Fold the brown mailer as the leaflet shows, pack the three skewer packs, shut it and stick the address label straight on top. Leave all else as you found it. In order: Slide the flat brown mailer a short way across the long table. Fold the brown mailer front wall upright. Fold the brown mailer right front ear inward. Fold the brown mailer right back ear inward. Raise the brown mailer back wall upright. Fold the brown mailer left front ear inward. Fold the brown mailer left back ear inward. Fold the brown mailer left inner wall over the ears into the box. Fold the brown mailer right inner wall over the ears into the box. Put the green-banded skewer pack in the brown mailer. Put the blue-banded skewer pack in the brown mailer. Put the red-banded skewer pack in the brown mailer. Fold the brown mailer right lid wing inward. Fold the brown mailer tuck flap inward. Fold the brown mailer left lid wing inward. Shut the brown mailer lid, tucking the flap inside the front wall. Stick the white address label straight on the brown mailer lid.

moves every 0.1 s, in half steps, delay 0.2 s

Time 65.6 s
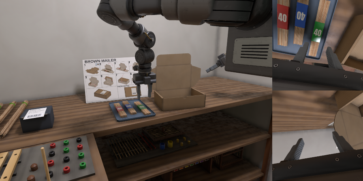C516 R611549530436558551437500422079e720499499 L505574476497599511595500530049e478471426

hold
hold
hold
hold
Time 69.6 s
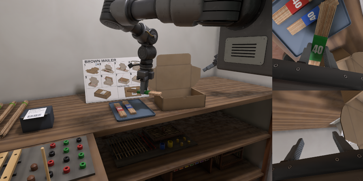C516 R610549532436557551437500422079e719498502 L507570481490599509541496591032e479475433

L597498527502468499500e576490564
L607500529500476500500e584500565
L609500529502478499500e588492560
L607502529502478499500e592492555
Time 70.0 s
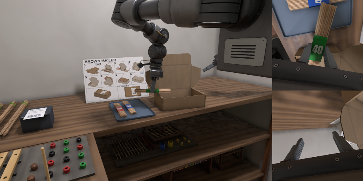C516 R610549532436557551437500422079e719499502 L524569487487599506506494600032e495473448

L604500528502478499500e596496551
L597502525499480498500e591494542
L582502522502482499500e581492532
L560502516502488499500
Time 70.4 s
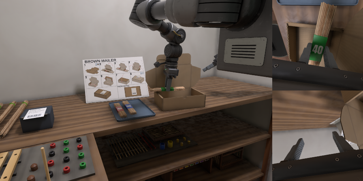C516 R610549532436557551437500422079e719499502 L545569492487599505491494599032e514472458

L538500510502492499500
L516500504
hold
hold
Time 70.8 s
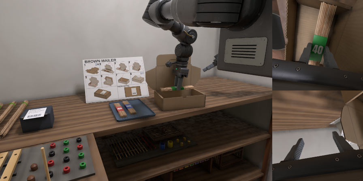C516 R610549532436557551437500422079e719499502 L557570495487599504483493598032e523472461

hold
L502532499
L502568499
L501590497
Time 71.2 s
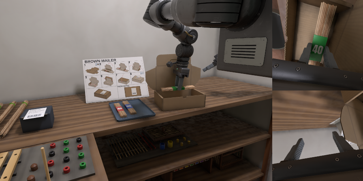C516 R610549532436557551437500422079e719499502 L557570495487599505483493598032e523473461

L500586500
L500568500
L500546500e513526502
L500522500e508512502
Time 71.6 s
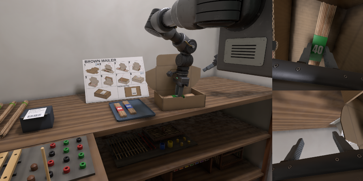C516 R610549532436558551437500422079e719499502 L557585495487599504483494598032e525484462

L501508497500500500511
hold
hold
hold
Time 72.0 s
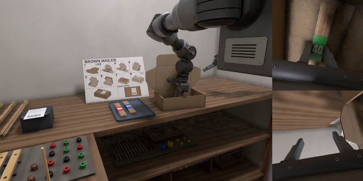C516 R610549532436557551437500422079e719499502 L557592495487599504483493598032e526488462

hold
hold
L500454500
L497410499
L486388499500504500500
